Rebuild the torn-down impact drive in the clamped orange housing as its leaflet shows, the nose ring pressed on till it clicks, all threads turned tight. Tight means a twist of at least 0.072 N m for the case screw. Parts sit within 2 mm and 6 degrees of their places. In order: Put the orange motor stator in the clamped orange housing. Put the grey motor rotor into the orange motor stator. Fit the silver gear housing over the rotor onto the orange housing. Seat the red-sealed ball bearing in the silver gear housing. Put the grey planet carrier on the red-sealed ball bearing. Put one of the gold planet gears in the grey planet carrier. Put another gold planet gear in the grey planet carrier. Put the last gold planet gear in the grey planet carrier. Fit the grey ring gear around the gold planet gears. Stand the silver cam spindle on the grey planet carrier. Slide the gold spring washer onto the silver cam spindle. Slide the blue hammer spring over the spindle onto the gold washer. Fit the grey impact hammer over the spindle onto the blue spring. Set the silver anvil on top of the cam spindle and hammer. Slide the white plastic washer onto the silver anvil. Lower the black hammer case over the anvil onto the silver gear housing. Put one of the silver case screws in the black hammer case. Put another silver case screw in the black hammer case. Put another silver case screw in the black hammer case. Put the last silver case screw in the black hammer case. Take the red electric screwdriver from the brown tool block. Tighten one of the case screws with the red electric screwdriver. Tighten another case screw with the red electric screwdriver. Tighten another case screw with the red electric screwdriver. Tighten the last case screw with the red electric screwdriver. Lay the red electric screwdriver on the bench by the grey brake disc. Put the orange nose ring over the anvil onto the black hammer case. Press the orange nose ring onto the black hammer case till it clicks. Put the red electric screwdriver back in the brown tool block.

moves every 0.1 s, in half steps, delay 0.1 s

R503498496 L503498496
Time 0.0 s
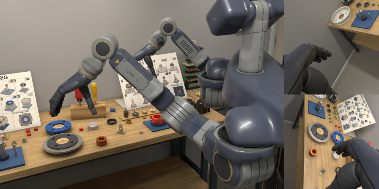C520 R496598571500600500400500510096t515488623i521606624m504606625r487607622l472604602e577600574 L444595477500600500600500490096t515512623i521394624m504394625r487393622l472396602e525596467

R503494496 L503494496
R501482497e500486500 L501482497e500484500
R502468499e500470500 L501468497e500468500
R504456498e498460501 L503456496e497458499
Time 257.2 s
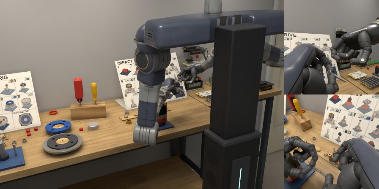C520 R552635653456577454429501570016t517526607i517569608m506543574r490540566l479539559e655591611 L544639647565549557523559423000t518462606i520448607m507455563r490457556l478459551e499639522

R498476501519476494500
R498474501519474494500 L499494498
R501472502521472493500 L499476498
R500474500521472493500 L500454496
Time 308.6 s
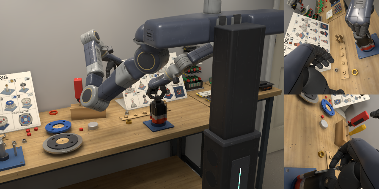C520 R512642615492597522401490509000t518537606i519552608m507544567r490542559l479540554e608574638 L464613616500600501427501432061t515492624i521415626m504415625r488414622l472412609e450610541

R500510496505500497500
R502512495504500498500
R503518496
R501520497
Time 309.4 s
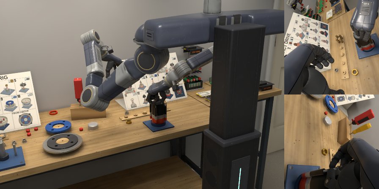C520 R512649615494596526401491509000t518537606i519552608m507544567r490542559l479540554e607579637 L464613616500600501427501432061t515492624i521415626m504415625r488414622l472412609e450610541

hold
Re504508498
Re515536490
Re524558482
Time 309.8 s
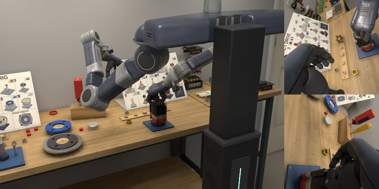C520 R512649615494596526401491509000t518537606i519552608m507544567r490542559l479540554e607580637 L464613616500600501427501432061t515492624i521415626m504415625r488414622l472412609e450610541

R504500498t500502499e525568475
Re523568471
Re520566466
Rm500500501r500500501e516564464
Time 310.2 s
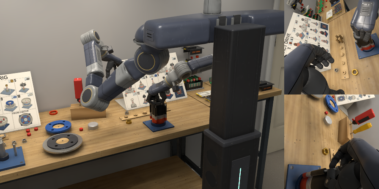C520 R512649615494596526401491509000t518537606i519552608m507544567r490542559l479540554e612594632 L464613616500600501427501432061t515492624i521415626m504415625r488414622l472412609e450610542

Re512564459
Rt500501500i500499500e507548467 L492498502500494500500
Rt501500500i500499500m500500499r500500499 L474496507500484500500
Rt500498500i500502500 L454496512500476500500
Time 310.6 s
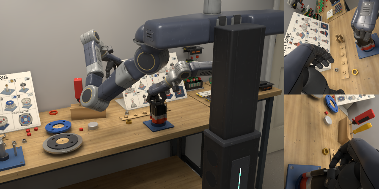C520 R512649615494596526401491509000t518537606i519552608m507544567r490542560l479540554e615607624 L464613616500600501428501430061t515492624i521415626m504415625r488414622l472412609e450610542

Rt500497500i500503500 L441494514502468499500
Rt499495500i499507500m500500501r500500501 L436492517502464499500
R501496497t500494501i499509500m500499503r500500502l500500502 L436492517503464501500
R502494499t500497500m500500506r500500503 L436492517503464501500
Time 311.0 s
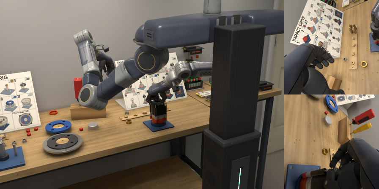C520 R512649615494596526401491509003t518533606i519557608m507544567r490542560l479540554e616608624 L449612620501600501449502414061t515492624i521415626m504415625r488414622l472412609e448608541

R502492499m499500505r499500503 L436492517503464501500
R502478499m499500504l500500502 L436492517503464501500
R502454499r500500502 L436492517503464501500
R503436501l500500502 L437494519503464501500
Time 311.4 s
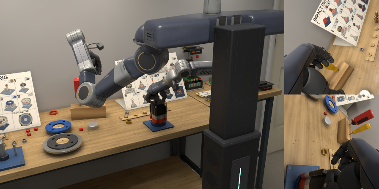C520 R512647615493596526401491509007t518531606i518562608m506543573r490542563l478540557e615607625 L437610624501600503471503404061t515492624i521415626m504415625r488414622l472412609e447606541

R505430502500498500500 L437492519503464501500e489480504
R520432516498492496500r500499501 L439492518500464500500
R546442538493482495500l501499501 L438492516500464500500
R567450555490476494500r500499501 L439492518503466501500
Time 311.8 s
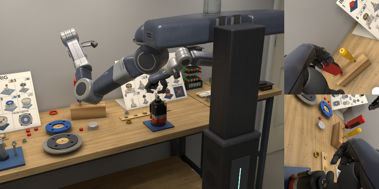C520 R513632616494597525400492506007t518531606i518563608m506543574r490541564l478540558e615599629 L422609628500600504498504400061t515492624i521415626m504415625r488414622l472412609e445601542

R576452563489472492500r500499501 L442492518503466501500
R576454563486470492500 L447492516503468501500
R573454562487472493500m500501501 L454494512503474501500
R573454562487472493500 L470496507501484502500
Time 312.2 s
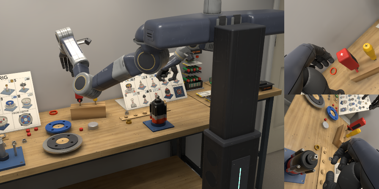C520 R529622629495599516401497486007t518531606i518563608m506543574r490540566l479539559e633587629 L408608633500600505524505403061t515492624i521415626m504415625r488414622l472412609e443597545

R573456562486470492500 L489496501501492502500
R572456561486470492500
R570456557487470493500e500468509 L503500496
R563462552490474494500
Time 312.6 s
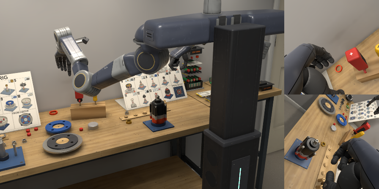C520 R545612643497600506406499465007t518531606i518563608m506544574r490540566l479539559e639583627 L404607634499600506532506405061t515492624i521415626m504415625r488414622l472412609e443596546

R550470541492480493500
R531480524494486494500
R512492509
hold
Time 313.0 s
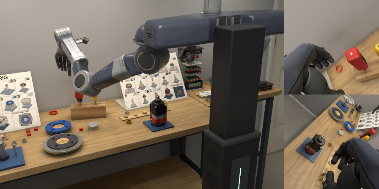C520 R556605652500600499413500451007t518531606i518563608m506544574r490540566l479539559e638577629 L404607634499600506532506405061t515492624i521415626m504415625r488414622l472412609e443596546

hold
hold
B500503495
B500512481
